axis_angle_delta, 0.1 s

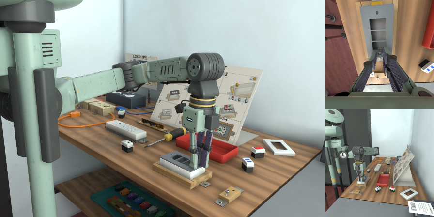R 391 -383 60, 0 0 -100, 89 -47 0, 16. Base. Camera -281 -521 384, 91 33 -27, 35 -94 4

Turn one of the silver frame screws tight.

position: 0.1 -0.1 0.1; rotation: 0.00 0.00 1.00 11.5
base: 0.0 0.0 0.0
